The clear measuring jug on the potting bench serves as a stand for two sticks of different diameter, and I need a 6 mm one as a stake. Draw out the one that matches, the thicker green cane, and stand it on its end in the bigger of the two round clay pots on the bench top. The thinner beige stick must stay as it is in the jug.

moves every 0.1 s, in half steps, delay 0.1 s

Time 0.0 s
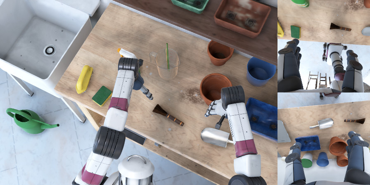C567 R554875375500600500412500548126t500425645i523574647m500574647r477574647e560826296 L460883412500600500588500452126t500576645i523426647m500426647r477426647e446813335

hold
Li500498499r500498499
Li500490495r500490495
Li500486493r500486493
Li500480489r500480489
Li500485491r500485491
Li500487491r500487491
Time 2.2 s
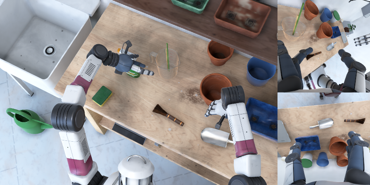C567 R554875375500600500412500548126t500425645i523574647m500574647r477574647e560826296 L474873437584555501538443427068t500549645i523398630m500464647r477398630e405818363

L536480557545494478500t500491500m500503500
L539482558550484485500t500491500e487506506
L541486558551472491500t500494500m500501500
L543492558554458495500t500490499i500501501m500517496r500501501
L534496543542460499500t500497500i500500499m500501500r500500499
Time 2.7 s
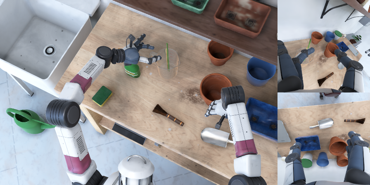C567 R554875375500600500412500548126t500425645i523574647m500574647r477574647e560826296 L484868454586536538548475416051t500538645i523398630m500469646r477398630e399821366

L516502524524472500500t500493499m500508499
L522512508512484500500t500499500m500492501e442550541
L527516503510490498500i500496496r500496496
L508504509510488500500i500496496m500494501r500496496
L490498514508486501500i500496496e432610554
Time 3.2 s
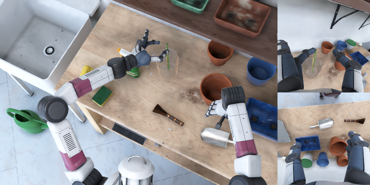C567 R554876375500600500412500548126t500425645i523574647m500574647r477574647e560826296 L489871458577529557562487422049t500534645i523401632m500468646r477401632e381840379

L494494513510486498500e468582540
L506498511512486498500
L508500513512486498500
L511510516513480496500i500496496r500496496
L515518518519470495500
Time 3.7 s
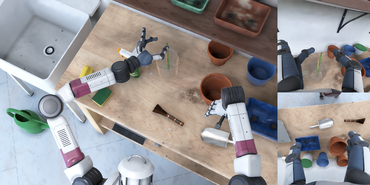C567 R554875375500600500412500548126t500425645i523574647m500574647r477574647e560826296 L490871462568522570573494432050t500535645i523402633m500467647r477402633e378855387

L515520514519472495500
L509512507513480496500
L502506502508490497500i500496496r500496496
hold
hold
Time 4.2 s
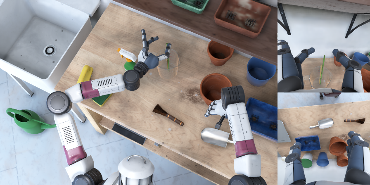C567 R554875375500600500412500548126t500425645i523574647m500574647r477574647e560826296 L491873464556512582582498443050t500535645i523402633m500467647r477402633e383862392

Li500494494
Lr500496496
L500500500i500496496
Li500496496
hold
Li500496496r500496496
hold
Lt500499500m500502500r500495496
L500500498t500490500m500510500
L497500492t500488500m500512500
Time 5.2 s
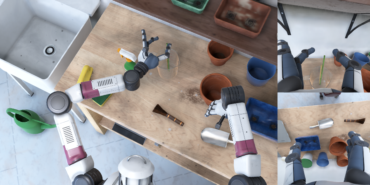C567 R554875375500600500412500548126t500425645i523574647m500574647r477574647e560826296 L491873464557512582582498443046t500533645i523402633m500469647r477400632e383862391

L491504485498500500500t500488500m500512500
L486510478t500494499i500496497m500510498r500499499
L491528481t500499500i500495496m500501500r500499499
L498546488t500495499i500496497m500508498
L508556499498500502500t500483494i500501501m500524489r500501501e504530511
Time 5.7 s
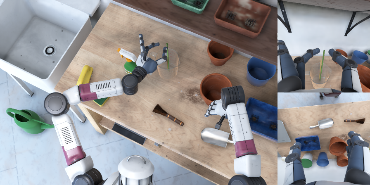C567 R554875375500600500412500548126t500425645i523574647m500574647r477574647e560826296 L489879460557513582582497443023t500523644i523398630m500482646r477399631e380864391

L516554507t500500501i500499499m500501500r500498498
L522538519498500500500t500502502m500492503
L523516526t500506503
L519504527t500503501r500497497
L514500520
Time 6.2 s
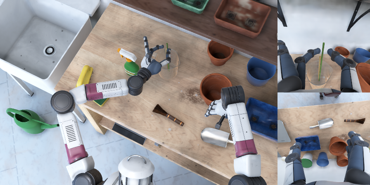C567 R554875375500600500412500548126t500425645i523574647m500574647r477574647e560826296 L494887465556514581582497443020t500520645i523399630m500482646r477400631e386868394

L511500514
L506500511i500498498
L503500506
L502500502
hold
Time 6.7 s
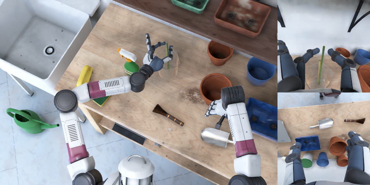C567 R554875375500600500412500548126t500425645i523574647m500574647r477574647e560826296 L496887467556514581582497443022t500521645i523399631m500481647r477400631e388868395

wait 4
L500500502t500495500i500498498m500505500r500498498
hold
Lt500495500m500505500
Lt500495500i500498498m500505500
Lt500495500m500505500
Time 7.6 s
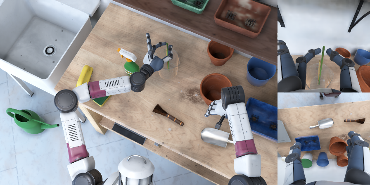C567 R554875375500600500412500548126t500425645i523574647m500574647r477574647e560826296 L496887467556514581582497443011t500515645i523400631m500486647r477400632e388868395

L500498500t500495500m500505500
L502494500t500495500m500505500
L504490497t500495500m500505500
L505480493t500499499m500503498
L507468491t500498499i500500499m500506497r500499499
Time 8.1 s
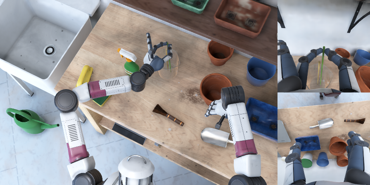C567 R554875375500600500412500548126t500425645i523574647m500574647r477574647e560826296 L497885467556514581582497443003t500511645i523400631m500490648r477400632e389866395

L504450489t500498498i500502501r500501501
L502436486t500495499i500502502m500507498r500502502
L499418482
L499406480
L499398482t500496498i500500499r500501501e498448476
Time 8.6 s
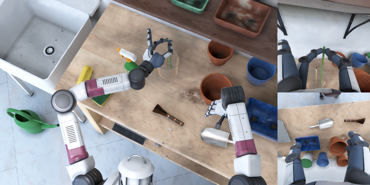C567 R554875375500600500412500548126t500425645i523574647m500574647r477574647e560826296 L497866463556514581582497443002t500511645i523404635m500491647r477402634e388855391

L503396483500502500500e506452479
L519402480500504500500
L538416473500506500500
L562442461500508502500
L579470452502508502500
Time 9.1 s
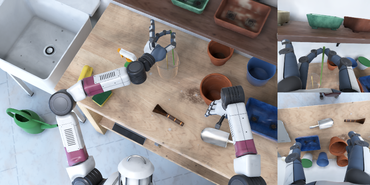C567 R554875375500600500412500548126t500425645i523574647m500574647r477574647e560826296 L505843456560515579580498440002t500511645i523408638m500491647r477403634e395843386

L586488446502508500500
L588498444500508500500
L589500442500508500500
L589500442500510500500e568492496
L590500444500510500500e568498496
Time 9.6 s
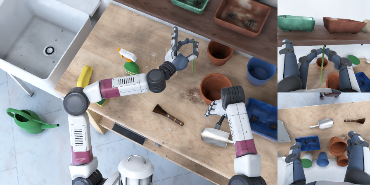C567 R554875375500600500412500548126t500425645i523574647m500574647r477574647e560826296 L529842440566514574575498434002t500511645i523409638m500491647r477403634e412838384

L588504446502508500500
L582510447502508500500
L571518453500508500500
L551526467
L533534478
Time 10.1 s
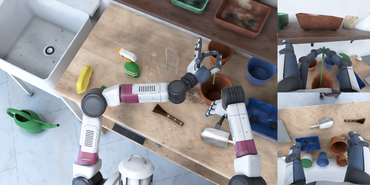C567 R554875375500600500412500548126t500425645i523574647m500574647r477574647e560826296 L549845428570514570571499429002t500511645i523409638m500491647r477403634e428839382

L518532489
L508520497
L500510500
hold
hold
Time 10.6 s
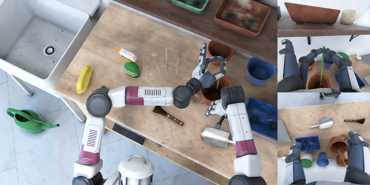C567 R554875375500600500412500548126t500425645i523574647m500574647r477574647e560826296 L551850426570514570570499429002t500511645i523409638m500491647r477403634e430840383

L500500500
hold
hold
hold
L500506500
L500516500
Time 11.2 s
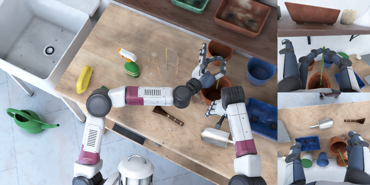C567 R554875375500600500412500548126t500425645i523574647m500574647r477574647e560826296 L551850426570514570570499429002t500511645i523409638m500491647r477403634e430840383

L500532500
L500548500
L502566500
L502580502502500502500
L500586502
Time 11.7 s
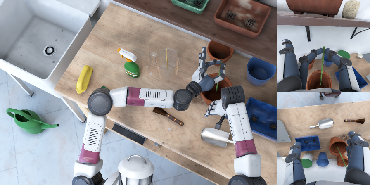C567 R554875375500600500412500548126t500425645i523574647m500574647r477574647e560826296 L551863426570514570570499429002t500511645i523409638m500491647r477403634e431847387

L500584500e504550526
L500574500
L500562500
L500542500
L500530498
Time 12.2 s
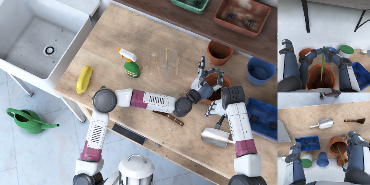C567 R554875375500600500412500548126t500425645i523574647m500574647r477574647e560826296 L551882427570514570571500429002t500511645i523409638m500491647r477403634e433857391

L500520500
L500514502
L500506502
hold
hold
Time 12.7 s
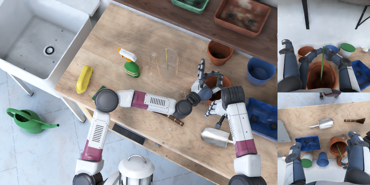C567 R554875375500600500412500548126t500425645i523574647m500574647r477574647e560826296 L551886427570514570570500429002t500511645i523409638m500491647r477403634e433859392

Lt500498500i500498498m500504499
Lt500499500i500499500m500501500
Lt500502500m500499500
Lt500503500m500497500
Lt500504499i500499500m500496499
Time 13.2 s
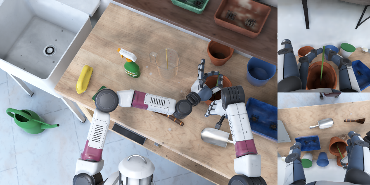C567 R554875375500600500412500548126t500425645i523574647m500574647r477574647e560826296 L551886427570514570570500429004t500512645i523409639m500490648r477403634e433859392

Lt500508499i500497498m500492499r500498499
Lt500511500i500493495m500488500r500496497
Lm500490500r500496496
Lr500496496
Li500496497r500497497
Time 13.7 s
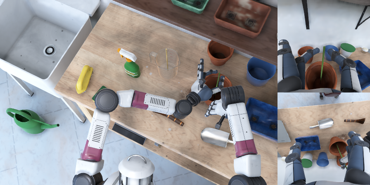C567 R554875375500600500412500548126t500425645i523574647m500574647r477574647e560826296 L551886427570514570570500429026t500522645i523404635m500478647r477401632e433859392

Li500496497r500497498
Li500496496
L497500496t500508500i500496496m500493500
L492498491t500516500m500485500
L483494483i500496496
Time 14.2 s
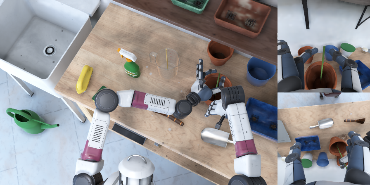C567 R554875375500600500412500548126t500425645i523574647m500574647r477574647e560826296 L551886426570514570571500429036t500527645i523402633m500474647r477397629e433858392

L469492473
L452488478
L436484495
L431486510i500496496
L438488515
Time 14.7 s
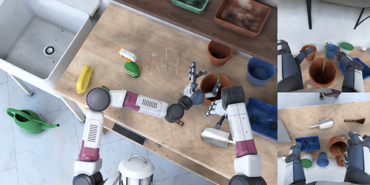C567 R554875375500600500412500548126t500425645i523574647m500574647r477574647e560826296 L539883422570514570570500429059t500539645i523402633m500462647r477397629e420855393

L453490512
L471494507
L485498505i500494494
L494500503
Li500496496
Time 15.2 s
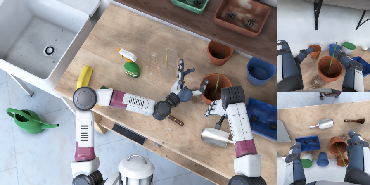C567 R554875375500600500412500548126t500425645i523574647m500574647r477574647e560826296 L529881425570514570570500429060t500540645i523402633m500462647r477397629e412854393

L500500500i500496496
hold
Li500496496
hold
hold
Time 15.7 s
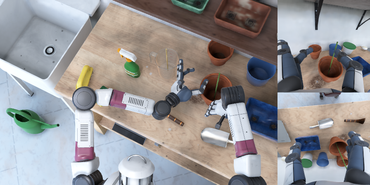C567 R554875375500600500412500548126t500425645i523574647m500574647r477574647e560826296 L529881425570514570570500429060t500540645i523402633m500462647r477397629e412854393

hold
Li500496496
hold
